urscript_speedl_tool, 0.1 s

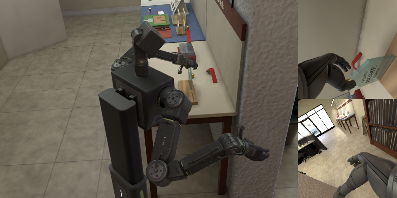R 388 932 995, 35 47 81, 80 30 -52, 81, tips 13 -10 103, 18 89 104, 3 90 105, -11 90 102, -24 88 86. L 217 1060 1955, -1 70 72, -100 0 -1, 32, tips 12 -17 104, 20 -61 106, 6 -61 105, -9 -34 55, -18 -32 50. Base. Camera 1246, -4 55 83, 100 7 0

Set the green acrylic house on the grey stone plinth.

speedl(in_tool([0.000, 0.000, 0.000, 0.00, 0.00, 0.00]), a=5) # right
rq_move(0) # right
set_thumb([0.000, 0.000, 0.000]) # right
set_index([0.000, 0.000, 0.000]) # right
set_middle([0.000, 0.000, 0.000]) # right
set_ring([0.000, 0.000, 0.000]) # right
set_little([0.000, 0.000, 0.000]) # right
speedl(in_tool([0.016, 0.003, 0.076, 0.00, 0.00, 0.00]), a=5) # left
rq_move(164) # left
set_thumb([-0.001, -0.020, 0.000]) # left
set_index([0.000, 0.050, -0.010]) # left
set_middle([0.000, 0.030, 0.000]) # left
set_ring([0.000, 0.000, 0.000]) # left
set_little([0.000, 0.000, 0.000]) # left
set_base([0.000, 0.000, 0.00])
